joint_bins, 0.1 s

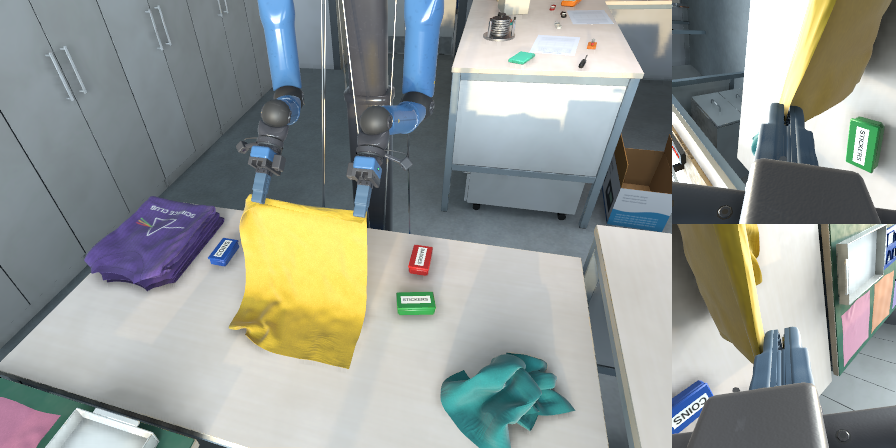R joints -20 1 112 -16 -68 -71, 573 -98 1082, 74 -1 -68, 68 1 74, 3. L joints -9 -2 115 -7 -67 -81, 572 168 1082, 74 1 -68, -68 0 -74, 3. Torso joints 840. Base. Camera 1349 424 1713, -72 -30 -63, -32 94 -8

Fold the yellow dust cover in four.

126 121 130 126 132 132 0 127 121 130 128 131 130 0 128 128 128 128
